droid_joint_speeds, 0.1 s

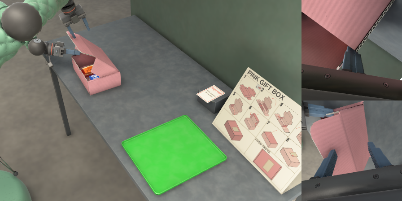R joints 131 15 -118 98 -67 67 -19, 765 88 261, 27 0 -96, 96 2 27, 68. L joints 92 59 -106 132 2 -53 116, 749 168 96, 91 -32 -26, 20 90 -38, 0. Torso joints 504. Base. Camera 438 -1348 1077, 33 67 -66, 90 -45 -1

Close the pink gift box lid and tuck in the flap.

[0.12, -0.03, -0.13, 0.28, -0.41, -0.27, 0.39, 0.38, 0.00, 0.00, 0.00, -0.01, 0.00, 0.01, 0.00, 1.00, -0.001, 0.000, 0.000, 0.00]
